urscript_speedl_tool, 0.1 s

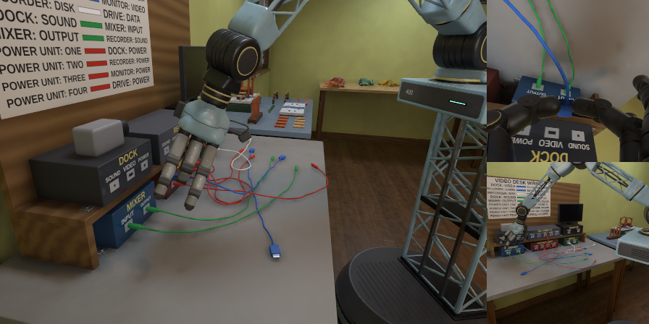R -128 268 609, -39 92 -6, 7 -3 -100, 13, tips 0 -22 158, 30 95 176, 0 15 161, -30 95 176. Camera 421, 1 35 94, 100 -2 0

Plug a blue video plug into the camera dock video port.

speedl(in_tool([-0.107, -0.002, 0.051, 0.22, 0.03, 0.57]), a=5)
rq_move(254)
set_thumb([0.000, 0.000, 0.000])
set_index([0.000, 0.000, 0.000])
set_middle([0.000, 0.000, 0.000])
set_ring([0.000, 0.000, 0.000])
